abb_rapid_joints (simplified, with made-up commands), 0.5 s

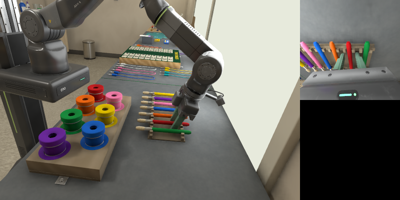R joints 4 68 55 3 75 -21, 637 -92 25, -32 7 -95, 25 -96 -15, 34. Torso joints 458. Camera 693 -635 382, -23 86 -46, 95 30 7
MoveAbsJ [3.7,68.5,55.3,2.8,75.0,-21.0], v10, fine, tool0;
g_MoveTo 34.0;
Set_torso [457.6];

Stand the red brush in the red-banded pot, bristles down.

MoveAbsJ [3.7,68.6,55.0,2.8,75.2,-21.0], v10, fine, tool0;
g_MoveTo 0.0;
